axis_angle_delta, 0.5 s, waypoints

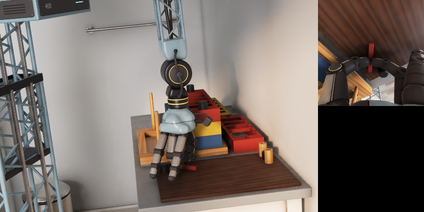R 602 -130 20, -1 -4 -100, -19 -98 4, 5, tips 0 -16 158, 30 116 165, 0 12 160, -30 116 164. Base. Camera 1041 -1423 537, -35 91 -24, 94 33 -9

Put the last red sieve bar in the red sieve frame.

position: 0.0 0.0 3.2; gripper: 0.0; thumb: 0.0 0.2 -0.1; index: 0.0 0.3 -0.3; middle: 0.0 -0.3 -0.1; ring: 0.0 0.2 -0.2
base: 0.0 0.0 0.0
